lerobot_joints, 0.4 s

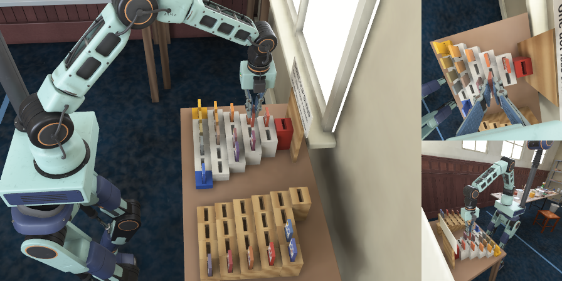R joints -27 43 -14 81 12 58 -80, 579 180 170, 0 1 -100, 100 0 0, 8. Torso joints 389. Base. Camera 383 -730 1153, 4 63 -78, 100 -7 0
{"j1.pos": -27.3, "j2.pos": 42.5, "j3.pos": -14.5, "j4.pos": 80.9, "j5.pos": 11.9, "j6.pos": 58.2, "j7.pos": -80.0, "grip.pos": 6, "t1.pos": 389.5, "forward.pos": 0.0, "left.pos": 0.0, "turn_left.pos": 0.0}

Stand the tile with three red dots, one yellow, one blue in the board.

{"j1.pos": -26.8, "j2.pos": 44.1, "j3.pos": -13.8, "j4.pos": 81.9, "j5.pos": 12.2, "j6.pos": 55.4, "j7.pos": -80.3, "grip.pos": 0, "t1.pos": 389.5, "forward.pos": 0.1, "left.pos": 0.1, "turn_left.pos": 0.0}
